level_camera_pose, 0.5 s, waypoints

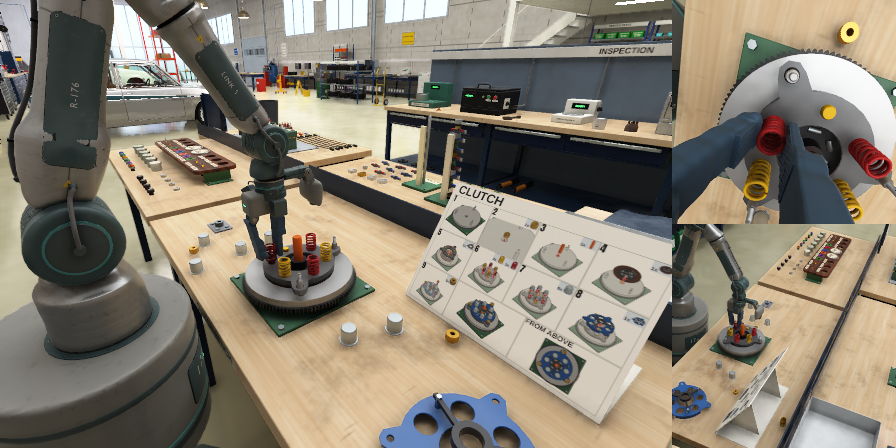R -144 393 710, 0 100 0, 80 0 60, 24. Base. Camera 494, 0 42 91, 100 1 0
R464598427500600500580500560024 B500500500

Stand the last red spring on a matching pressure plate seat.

R464600427500600500580500560000
